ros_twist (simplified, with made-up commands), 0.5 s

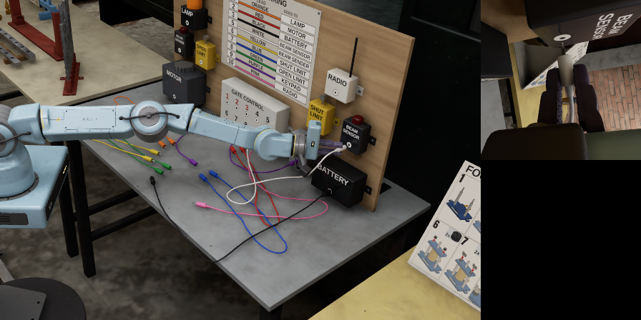R 979 -34 193, 99 -15 -1, 1 0 100, 12. Base. Camera 623 -1336 1004, 6 84 -55, 100 -4 5

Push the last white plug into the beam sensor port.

twist: {linear: {x: 0.008, y: 0.004, z: 0.000}, angular: {x: 0.00, y: 0.01, z: 0.06}}
gripper: {position: 0.006}
cmd_vel: {linear: {x: 0.000, y: 0.000}, angular: {z: 0.000}}
